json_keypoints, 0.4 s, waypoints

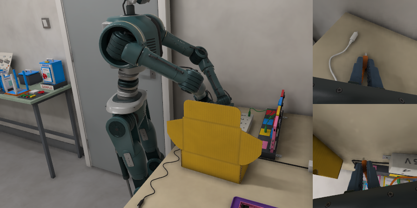R 463 -19 60, 58 -44 -69, 28 90 -34, 10. L 468 290 16, 4 77 -64, 100 -6 -1, 11. Base. Camera 405 -1186 676, -21 90 -38, 98 21 -6
{"right": {"points": [393.5, 33.1, 141.9, 459.2, -32.9, 64.7, 467.5, -5.6, 54.5]}, "left": {"points": [463.0, 197.9, 92.9, 483.4, 289.4, 16.4, 452.2, 291.1, 16.6]}, "base": [0.0, 0.0, 0.000]}

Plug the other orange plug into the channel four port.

{"right": {"points": [393.6, 33.1, 154.0, 460.6, -28.2, 75.0, 466.1, -10.2, 68.2]}, "left": {"points": [464.5, 195.7, 110.5, 479.5, 287.6, 34.0, 459.5, 288.7, 34.1]}, "base": [0.0, 0.2, 0.000]}
